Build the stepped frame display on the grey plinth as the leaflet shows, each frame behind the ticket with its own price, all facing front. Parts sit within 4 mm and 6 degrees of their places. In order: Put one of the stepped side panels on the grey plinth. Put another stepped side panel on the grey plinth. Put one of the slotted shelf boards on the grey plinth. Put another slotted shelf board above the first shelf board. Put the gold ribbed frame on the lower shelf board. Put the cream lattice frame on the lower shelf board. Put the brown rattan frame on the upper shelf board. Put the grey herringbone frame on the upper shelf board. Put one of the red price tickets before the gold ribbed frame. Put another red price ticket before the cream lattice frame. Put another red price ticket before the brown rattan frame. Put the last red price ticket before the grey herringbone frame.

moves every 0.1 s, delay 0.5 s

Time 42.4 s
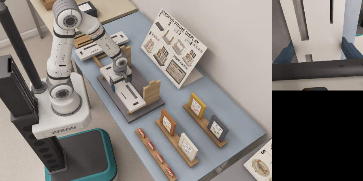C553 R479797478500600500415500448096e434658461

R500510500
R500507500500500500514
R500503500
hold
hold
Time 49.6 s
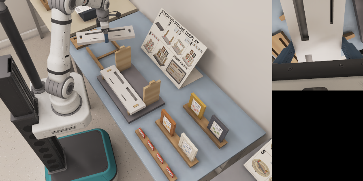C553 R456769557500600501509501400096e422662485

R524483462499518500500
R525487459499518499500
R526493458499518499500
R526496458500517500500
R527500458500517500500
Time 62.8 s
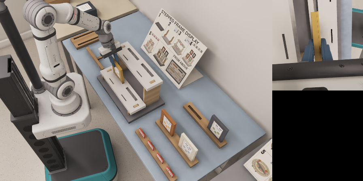C553 R472770495523595478415509448014e410654455

hold
R500500500
hold
hold
R500502502498500499500
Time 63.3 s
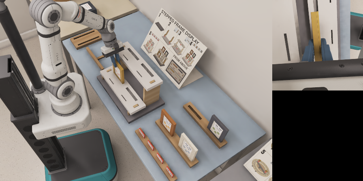C553 R474771496519594472415502447014e415655460

R500504504497500499500
R500504504497500500500
R500503502498500500512
hold
hold
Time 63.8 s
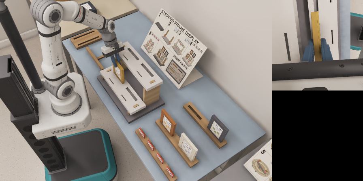C553 R474772497520593470415501447014e416655461

R500500500
R500498500
R500485500
R500470499500500500504
R503458494
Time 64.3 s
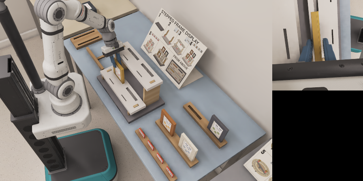C553 R474773498520593468415500447026e418656464

R507452487500500500508
R512453478
R517458469500500500510
R521467462
R524475458499500500508
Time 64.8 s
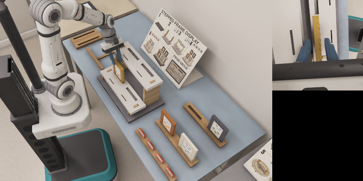C553 R474762497520593468415500447030e412654457

R525484454
R526491452499500500503
R527497450
R527502450
R527507451
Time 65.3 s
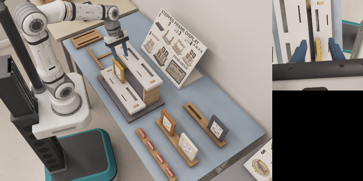C553 R484741479520593469415500447055e401654446

R527510451
R526513451
R526515451499500499503
R526516452
R526517452
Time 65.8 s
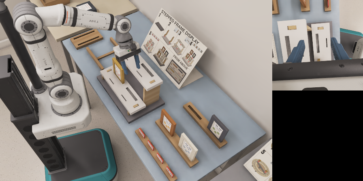C553 R498740453519593469415500447058e402654448

R526518452
R525519453
R525520453
R526521453
R526522454
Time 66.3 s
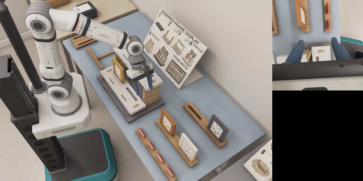C553 R512748427520593469415500447061e415654449

R526523454
R526523455
R525523457
R520521465
R515516474
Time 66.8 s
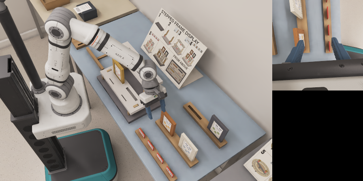C553 R526758402520593469415500447061e435658442

R508509486
R502504495500500500500
hold
R500500500
R502500501500500500496
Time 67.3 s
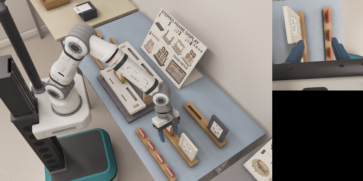C553 R538769381520593468415500447061e451667431

R512501503
R523502506500500500490
R532506508
R536509508500500500493
R534514508
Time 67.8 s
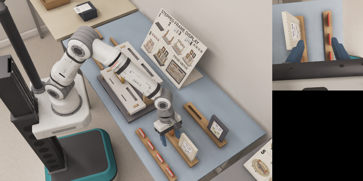C553 R538770380520593469415500447061e452667430

R529519507500500499493
R519523505
R509524502500500500494
R502521500
R500517500
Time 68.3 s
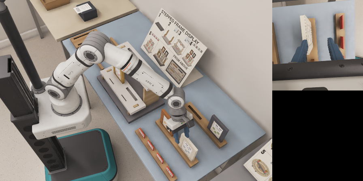C553 R554774384519593469415500447043e465675430

R499509500
R500503500
hold
R500500500500500500470
hold
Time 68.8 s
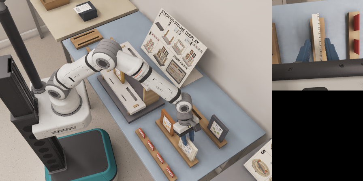C553 R560786386519593469415500447030e472682429

hold
hold
hold
hold
R499498500
R499490500
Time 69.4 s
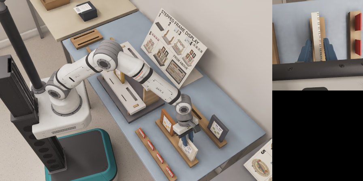C553 R560786386520593469415500447016e473682429

R498480501
R489473504
R479470507
R470469510501500499500
R463470513
R460474519501500499500
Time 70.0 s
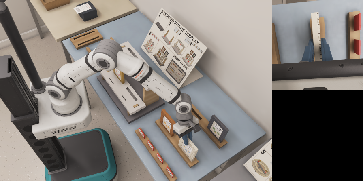C553 R559782386520593469415500447014e471681429

R460479525501500500500
R462485530502500500500
R463489534
R464493536502500500500
R465495538
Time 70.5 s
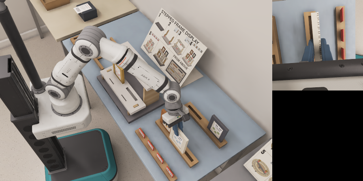C553 R541766394521593470415502447014e453667435

R467497539502500500500
R468499541
R468500542502500500500
R469500542
R470501541502500500500
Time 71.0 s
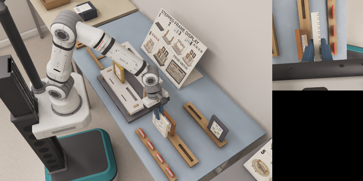C553 R521761413522594472415504447014e432658444

R470502542
R470502543502500499500
R471503543
R472504543502500500500
R475505542
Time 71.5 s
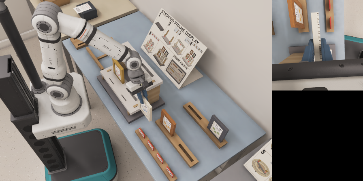C553 R506761433522594475415506447014e415654449

R480505535502500500500
R486504526
R493502514
hold
R501500501
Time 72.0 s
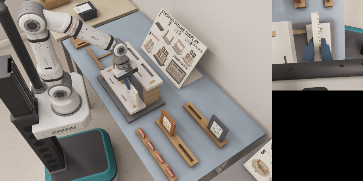C553 R490763456523594477415508448014e403654449

hold
hold
hold
R509504506
R518508511
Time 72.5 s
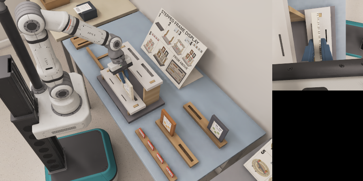C553 R486765463523595478415509448014e402654448

R515508509
R505505503
R498504499
R498504499
R499503499
R497501498
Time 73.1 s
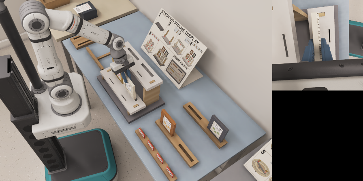C553 R492767466523595478415509448014e410654451

R497501498
R499501498500501501500
R502501499498501502500
R504502500497500503500
R504503502496500503500
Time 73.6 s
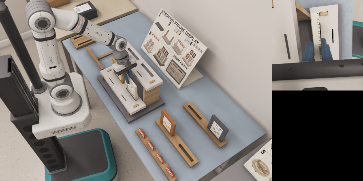C553 R491769465524595478415509447014e410654451

R503503504495500502500
R502502503
hold
hold
hold
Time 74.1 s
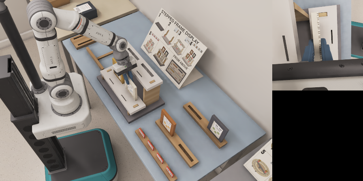C553 R492770465521595476415505448014e415654453

R500502502497500499500
R500504504496500499500
R500504504497500500500
R500503502499500500512
hold
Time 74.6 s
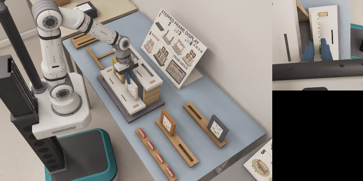C553 R492771466519594472415502448014e417654454

hold
hold
R500498500
R500488500
R500477499500500500506
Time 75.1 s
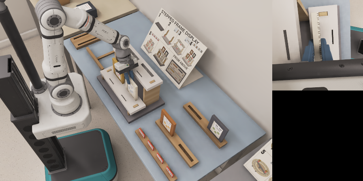C553 R492773467519593468415500448018e420655456

R500473492
R501474483500500500515
R502482469
R503490457501500501516
R507497452
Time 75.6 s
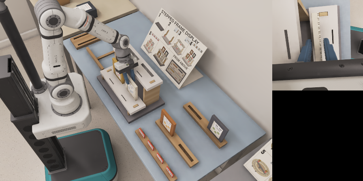C553 R492770468520593468415500448030e416654454

R512502452502500501505
R518507454503500502500
R523510456503500503500
R528512460504500503500
R530513462504500503500
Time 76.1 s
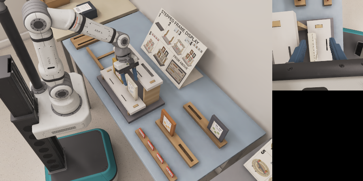C553 R494760452519593470415500447057e407654450

R530513462504500502500
R529513463504500502500
R524511470503500502500
R518508479
R509503489500500500500
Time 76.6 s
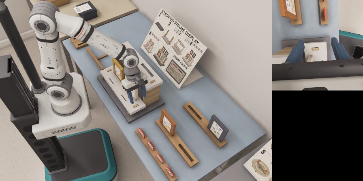C553 R507765427514596477415500447060e422655448

hold
R500500500
hold
hold
hold
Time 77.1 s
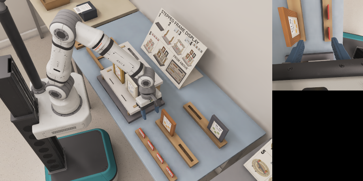C553 R518770413511598482415500447060e437659442

R511501503500500500496
R524502506500500500490
R534505508
R536508508501500500491
R533514508
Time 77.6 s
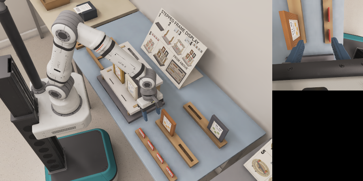C553 R518770413511598482415500447060e437659442

R529520507500500500493
R519523504
R509524502500500500494
R502521501
R501517500500500499500
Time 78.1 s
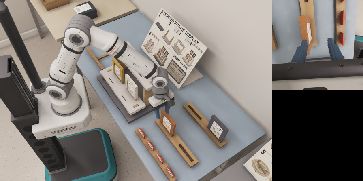C553 R536775417511598483415500448039e451665441

R500510500
hold
hold
R500499500500500500470
hold
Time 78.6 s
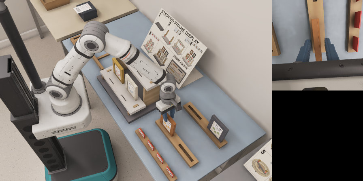C553 R540786418511598482415500448031e461671441

hold
hold
hold
hold
R500498500
R500487500
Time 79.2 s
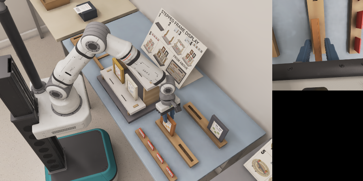C553 R540787418511598482415500448021e461671441

R499473500
R494460502
R488453505
R482452508
R477454510
R473457511501500500500
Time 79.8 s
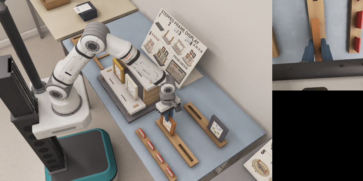C553 R540783418511598482415500448014e458669441

R469460513
R467463516
R467465519501500500500
R467467524
R469470528501500500500
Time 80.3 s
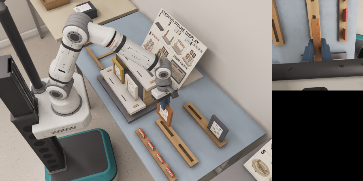C553 R531759422511598483415500448014e439659445

R471474534502500500500
R474478539502500500500
R477482543502500500500
R481486547502500499500
R484490549503500499500
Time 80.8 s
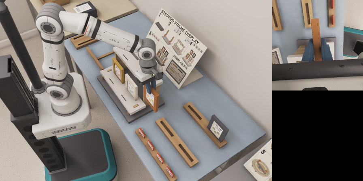C553 R513739432512598484415502448014e415654449

R485493550
R486496551502500500500
R488498552503500500500
R489500552
R490502552502500500500
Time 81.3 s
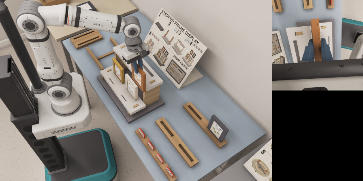C553 R501729455513598487415504448014e402654449

R492504552502500499500
R493505550
R494505541502499500500
R496505531
R498503517501500500500
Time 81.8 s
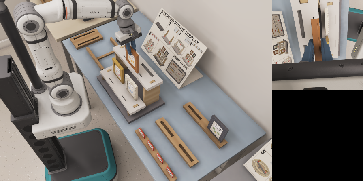C553 R494728482514599490415507448014e403654448

hold
hold
hold
R510504506
R518508511
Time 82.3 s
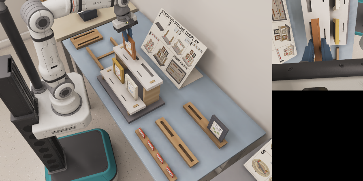C553 R490730504515599492415508447014e409654452

R515508508
R505506502
R498503499
R499504500
R499503500
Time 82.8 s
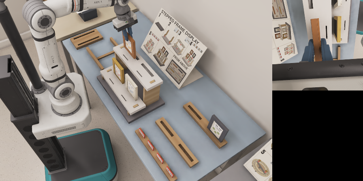C553 R493731506515599493415509448014e413654455

R497501498
R496501497
R498501498500500501500
R502501499498500502500
R504502499497501503500
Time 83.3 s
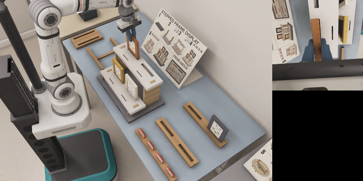C553 R495735507515599493415509448014e414654456

R505504502496501503500
R503504505495500502500
hold
R501500501499500500500
hold
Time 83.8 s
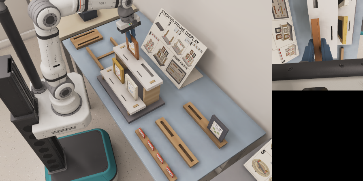C553 R495735506514599491415507447014e416655457

hold
R500502503498500500500
R500504504497500499500
R500504504497500499500
R500503502498500500512
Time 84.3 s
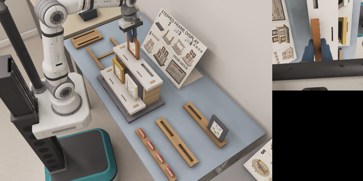C553 R496737508511598486415502447014e419655460

hold
hold
hold
R499498500
R500488500
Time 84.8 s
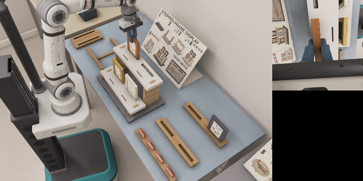C553 R496739509511598482415500448014e421656462

R501477498500500500511
R507472491
R515474483500500499517
R524482473
R530490466499500499512
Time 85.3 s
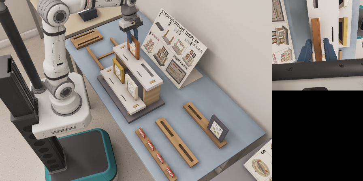C553 R496737509511598482415500447026e420656462

R534499462497500499500
R535507460497500499500
R535512460497500498500
R534514459496500498500
R534516460496500498500
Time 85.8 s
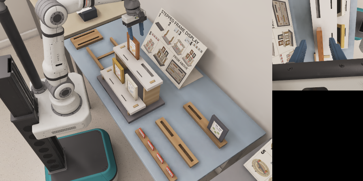C553 R506725498512598482415501448058e421655459

R534518461497500497503
R533518461497500497500
R532518460496500498500
R532520460497500498500
R532521460497500498500
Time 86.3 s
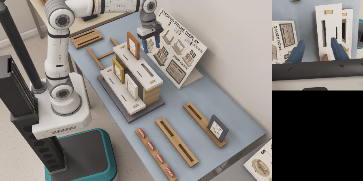C553 R523730478514596477415500448058e430657459

R531520461
R531521461498500498500
R531522461
R529522461498499499500
R529522461
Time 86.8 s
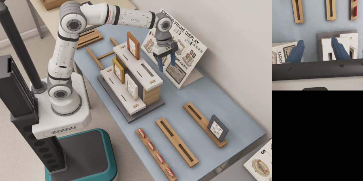C553 R542742454517594472415500448061e444661456

R529523460499500499500
R529523460
R529523461499500499500
R528523462
R527523463
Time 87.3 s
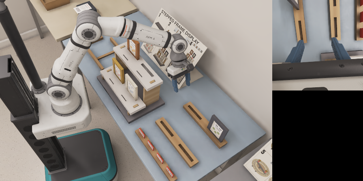C553 R557752435518594470415499447061e459669450

R523519469
R517514477
R508507488
hold
hold
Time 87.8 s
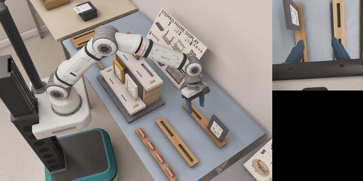C553 R572765414518593469415499448061e475682441

hold
R512501503500500499496
R525502506500500499490
R533506508
R535509509499500500491
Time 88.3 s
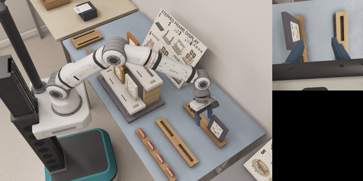C553 R578770405519593469415500448061e479687438

R534514509
R530519507500500499493
R519523504
R509524502500500499494
R503521501
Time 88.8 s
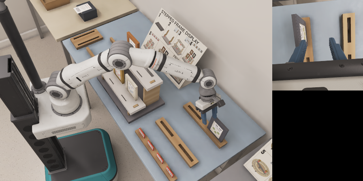C553 R589772408519593469415500448046e489699439

R500517500
R499510500
hold
hold
R500499500500500500470
